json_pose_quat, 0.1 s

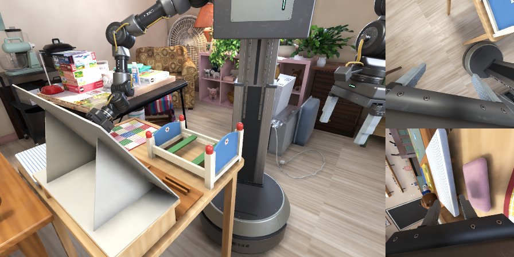R 483 -619 74, 82 -31 -48, -46 14 -88, 46. L 473 244 231, 8 -15 -99, -89 -45 0, 110. Base. Camera 1055 44 491, -84 -29 -46, -31 95 -3
{"right": {"position": [0.483, -0.619, 0.074], "rotation": [0.284, -0.499, 0.699, -0.426], "gripper": 0.046}, "left": {"position": [0.473, 0.244, 0.231], "rotation": [0.045, 0.847, -0.524, 0.073], "gripper": 0.110}, "base": [0.000, 0.000, 0.000]}

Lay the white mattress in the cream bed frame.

{"right": {"position": [0.490, -0.627, 0.064], "rotation": [0.286, -0.478, 0.711, -0.430]}}
